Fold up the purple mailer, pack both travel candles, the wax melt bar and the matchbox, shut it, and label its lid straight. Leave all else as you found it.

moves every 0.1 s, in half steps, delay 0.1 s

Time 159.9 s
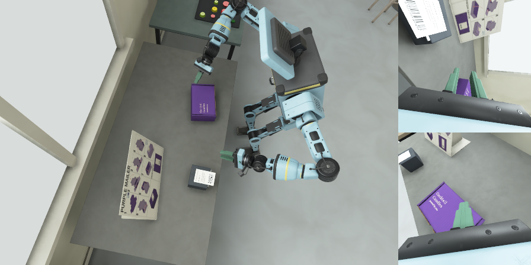C567 R524823468461571441417500556000e580757563 L560822348412536532477411539026e676768319

L500496378535470508500
L500496402528476505500
L498498435520484503500
L498498470508492501500
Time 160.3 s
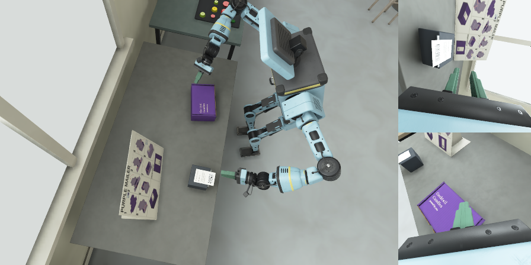C567 R524823468461571442417500556000e580757563 L560821322406526521476403509026e676766319

hold
hold
hold
L501542504502500506500
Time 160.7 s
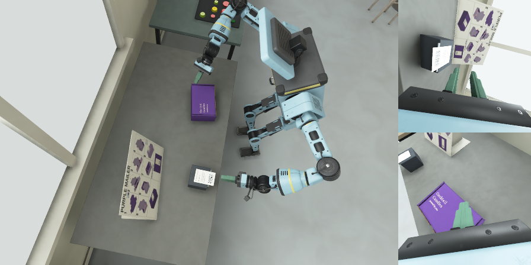C567 R524823468461571442417500556000e580757563 L560821318405524519476403505026e676766319

L500584507503500515500
L499600508503500518500
L494592509503500515496
L474570511502500510500
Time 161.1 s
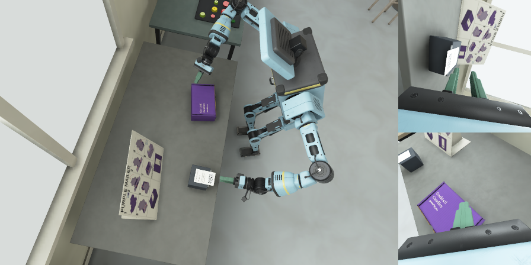C567 R524823468461571442417500556000e580757563 L560835319403516519485401503026e671776317

L453544513
L455520509
L469506505500500500478
L485500503
